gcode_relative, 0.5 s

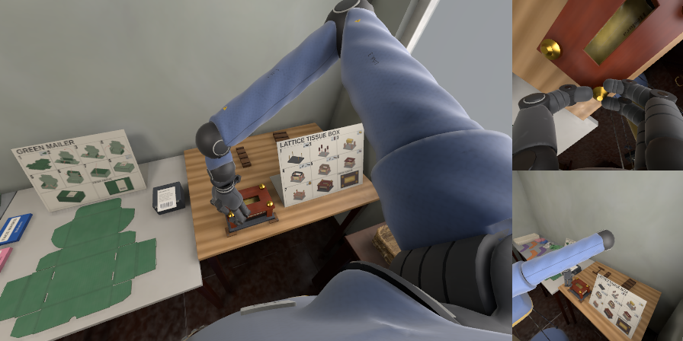R 504 -57 927, -1 0 -100, -76 -65 0, 13, tips 0 -19 157, 15 17 159, -15 17 159. Base. Head -19 48. Camera 132 -31 1588, 63 -22 -75, -33 -94 0

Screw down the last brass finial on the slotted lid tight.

G91 G1 X0.5 Y-1.9 Z-0.2 A-0.2 B0.2 C-52.7 S0.6
